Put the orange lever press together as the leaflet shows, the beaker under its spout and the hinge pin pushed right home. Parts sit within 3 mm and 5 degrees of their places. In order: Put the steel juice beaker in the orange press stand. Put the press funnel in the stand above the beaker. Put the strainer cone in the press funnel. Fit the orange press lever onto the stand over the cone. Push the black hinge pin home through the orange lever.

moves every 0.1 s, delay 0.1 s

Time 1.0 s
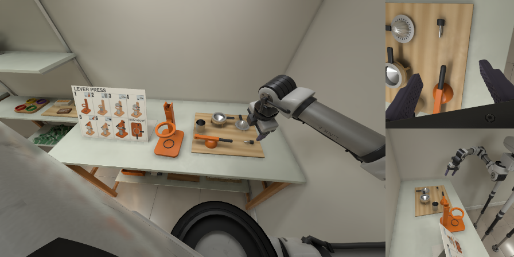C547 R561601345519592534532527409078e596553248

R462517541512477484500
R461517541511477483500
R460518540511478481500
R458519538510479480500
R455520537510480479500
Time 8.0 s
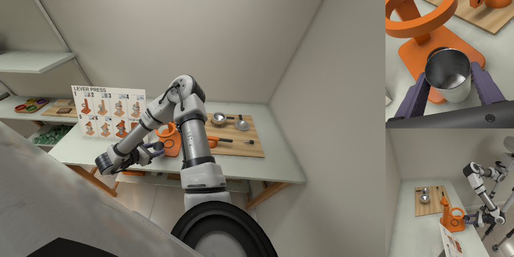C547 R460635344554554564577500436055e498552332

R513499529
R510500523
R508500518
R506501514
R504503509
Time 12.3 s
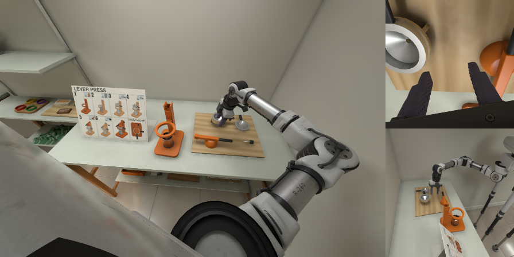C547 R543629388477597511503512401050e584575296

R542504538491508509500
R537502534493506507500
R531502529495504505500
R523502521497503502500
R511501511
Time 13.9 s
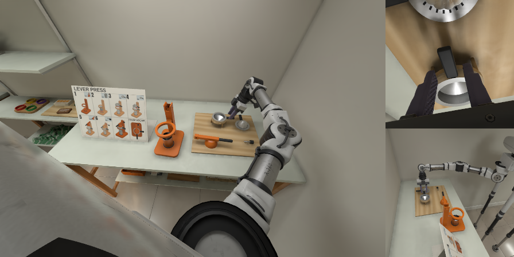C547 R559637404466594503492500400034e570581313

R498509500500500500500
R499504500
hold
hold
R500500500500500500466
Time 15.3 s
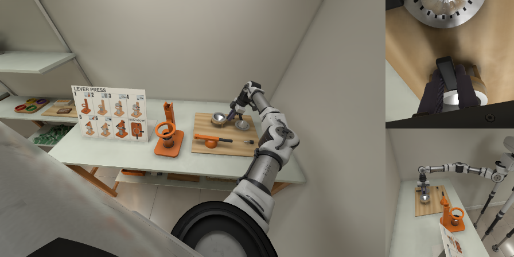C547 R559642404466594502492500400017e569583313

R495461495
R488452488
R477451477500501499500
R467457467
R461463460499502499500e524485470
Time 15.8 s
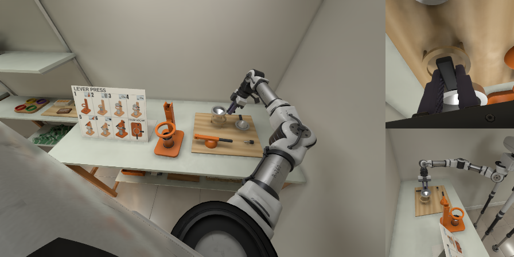C547 R554623399468595503492500400017e575574307

R460466458499502499500e519485474
R458468458499501499500
R458469457499501499500
R456470457499502499500
R455472458499502499500
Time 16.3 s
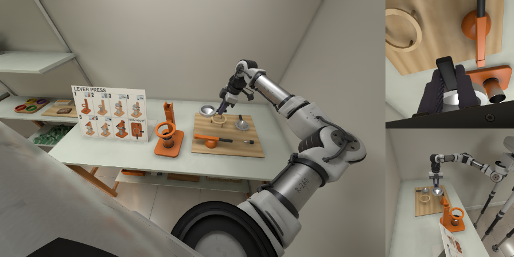C547 R531605376472596503488500401017e585562292

R452475460499502499500
R448479463
R443486469499501499500e490484509
R439495475499501499500
R439507487500502499500
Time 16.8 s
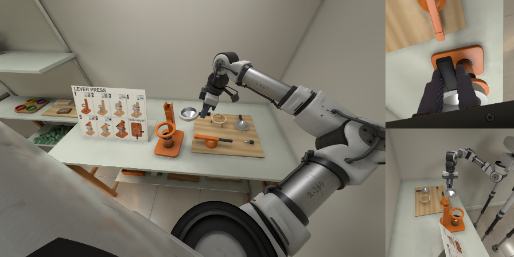C547 R506595357475597503485500401017e582552293

R443517497
R455521505500501500500
R468519507
R484511506
R494504503
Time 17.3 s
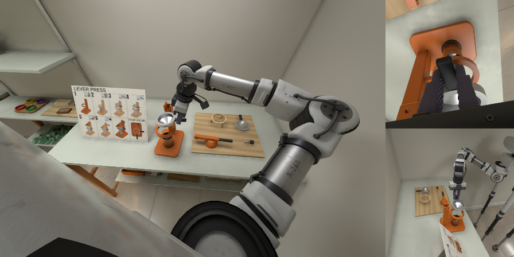C547 R483604356477597503484499401017e572551305

hold
hold
R500508500
R499515499
R499519499500499500500e501511503
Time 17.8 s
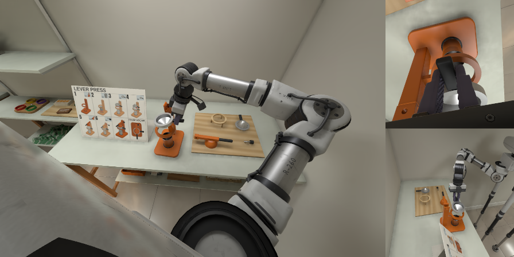C547 R482606357476597504483500401017e572552306

R499516499e501510503
R500513499
R500511499
R500509500
R499507501
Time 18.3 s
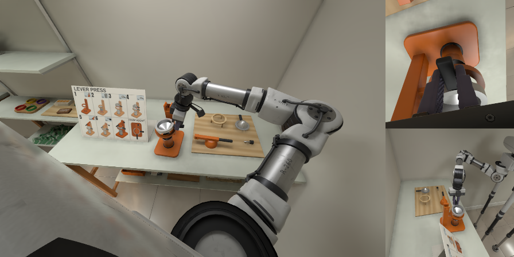C547 R482614357476597504484500401017e572556307

R498505500500500501500
R498504500501500503500
R499506500501500505500
R500508500501500506500
R501507500501500506500
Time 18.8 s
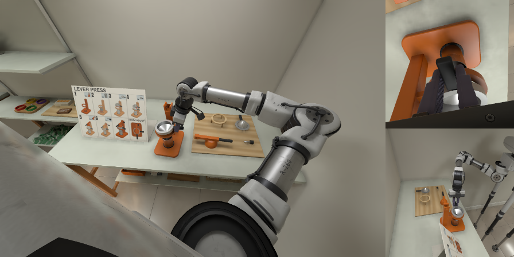C547 R481617357472596504484500401017e574560306

R502505500501500505500
hold
R501501500500500501500
hold
hold
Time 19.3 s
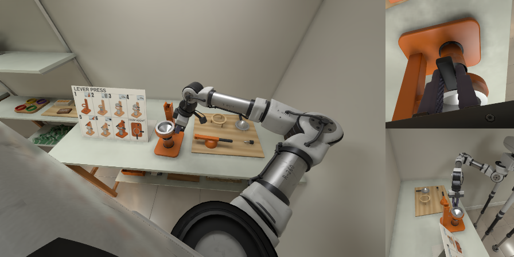C547 R482619357466594505484500401017e577563304

R500501500500500500514
hold
hold
hold
hold
hold
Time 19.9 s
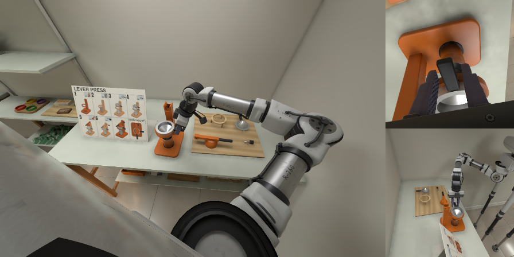C547 R482619357466594505484500401031e577563304

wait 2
R505488499
R513477501501499498519
R533480512506492494500
R551493525511484490500
R561505533514479487500e511501485
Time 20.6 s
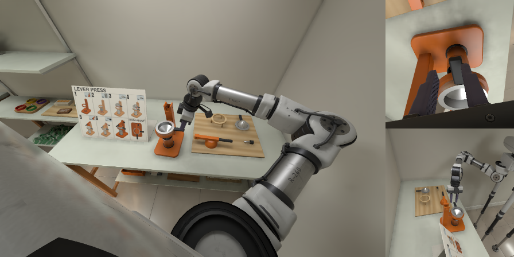C547 R491612360471595508492506401031e579559301

R561510534514477485500e509503488
R558513532513475484500e507505491
R556514532511474483500
R555515531509473484500
R554515531507472484500
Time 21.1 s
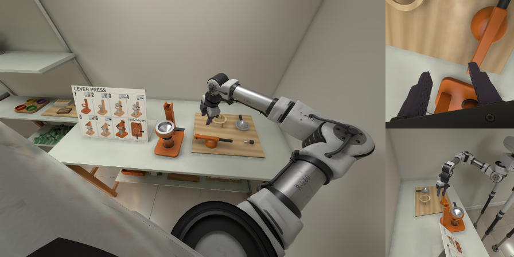C547 R520617377490597521537523410050e583561295

R553515531505471485500
R553515531503471486500
R554516531501471487500
R556517532500470488500
R558517533498470490500
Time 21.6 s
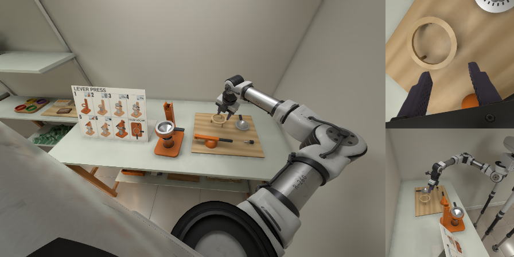C547 R548625392501597524581513442050e584564295

R559517533496470492500
R557518533495472494500
R555517532496476495500
R545514526497483497500
R534510519498489498500
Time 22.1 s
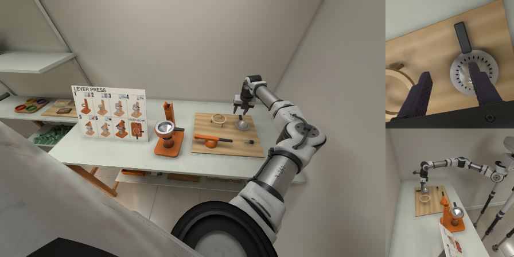C547 R577633409502598518599501486050e576572306

R518505511
hold
hold
hold
R499512502
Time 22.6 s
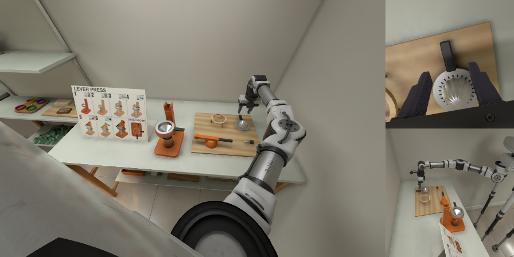C547 R583635412502599517600500492050e570575313

R498524503500500500483
R498530503
R499527503
R499522502501500499500
R500517501
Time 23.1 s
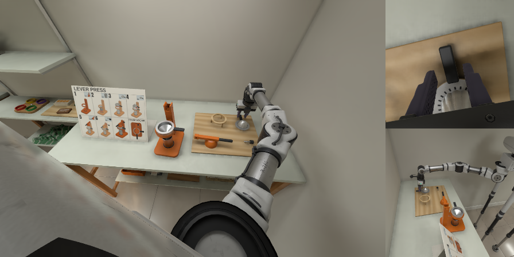C547 R582648414502598517600500492033e567582315

R501509500
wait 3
R500500500
R500500500500500500467
hold
hold
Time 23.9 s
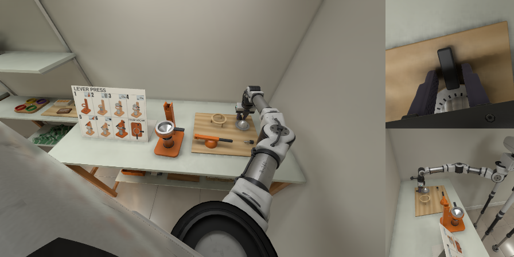C547 R583650414502598518600499492033e568583315

hold
hold
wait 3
R498490499500501500500
R495478496499504500500
R483466486499509500500
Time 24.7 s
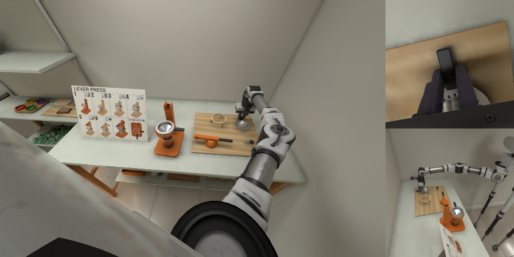C547 R582648413502598518600499491017e569580313

R470462474498515501500
R460462465498520501500
R455464462498522501500
R453466461498524500500
R452467460498526500500
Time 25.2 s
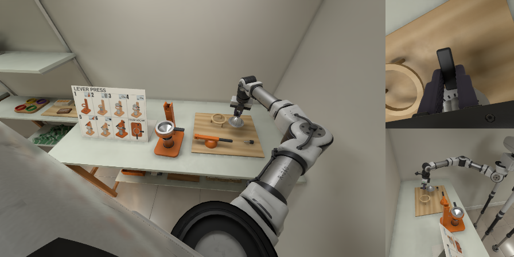C547 R567631401506599515594499465017e578569303

R452467459498528500500
R452468459498529499500e499473492
R451468460498529499500
R450469461499529498500
R448470462500529498500
